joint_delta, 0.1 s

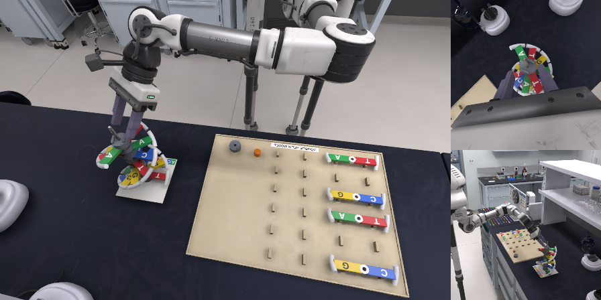R joints -14 100 81 107 113 74 -62, 718 -393 248, 53 -38 -76, -57 -82 1, 49. Torso joints 677. Base. Camera 1009 -79 668, -52 -14 -84, -17 98 -6

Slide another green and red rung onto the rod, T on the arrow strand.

R428501463552446502556500
